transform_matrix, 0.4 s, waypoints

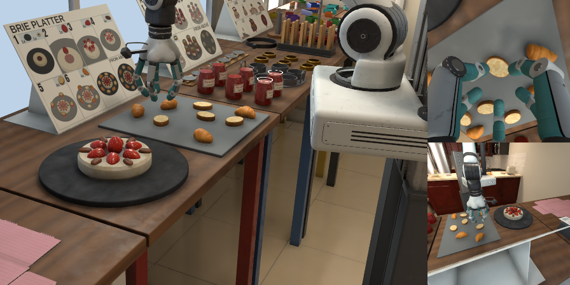R 557 -201 957, 0 0 -100, -16 -99 0, 53, tips 0 -35 147, 33 -11 146, 20 28 147, -20 28 146, -33 -10 146. Camera 211 1123 1413, 13 -91 -40, -99 -16 4
matrix: 0.987 -0.158 0.000 0.557 -0.158 -0.987 0.002 -0.201 0.000 -0.002 -1.000 0.957; gripper: 0.053; thumb: 0.000 -0.035 0.147; index: 0.033 -0.011 0.146; middle: 0.020 0.028 0.147; ring: -0.020 0.028 0.146; little: -0.033 -0.010 0.146

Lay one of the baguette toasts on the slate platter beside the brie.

matrix: 0.989 -0.150 0.000 0.556 -0.150 -0.989 0.001 -0.201 0.000 -0.001 -1.000 0.883; gripper: 0.059; thumb: 0.000 -0.038 0.147; index: 0.036 -0.011 0.146; middle: 0.022 0.031 0.147; ring: -0.022 0.030 0.146; little: -0.035 -0.011 0.146
